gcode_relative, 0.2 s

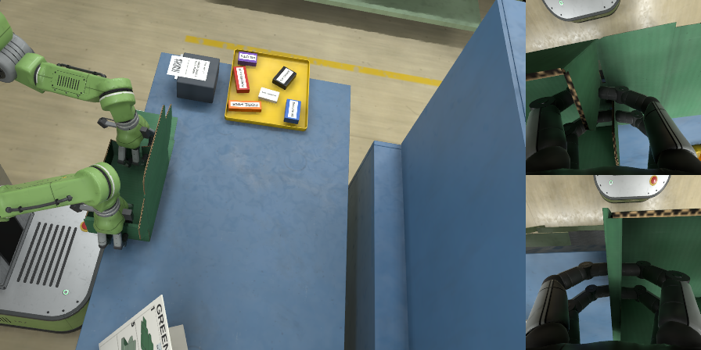R 389 -124 839, 9 0 -100, 1 100 0, 6, tips 19 -9 126, 18 13 124, -18 13 125, -18 -8 129. L 390 118 830, 18 -2 -98, 20 98 1, 0, tips 19 -13 128, 18 -26 133, -18 -6 129, -18 10 128. Base. Camera 642 -627 2064, 6 52 -85, 99 11 13

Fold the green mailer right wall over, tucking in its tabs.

T1 G91 G1 X0.6 Y-0.2 Z7.4 A0.0 B0.0 C0.0 S0.0
T1 M100 (thumb) 0.5 -7.7 5.3
T1 M100 (index) 0.0 11.3 7.2
T1 M100 (middle) 0.0 11.6 7.8
T1 M100 (ring) 0.0 -20.5 18.8
T2 G91 G1 X0.6 Y-0.1 Z-0.3
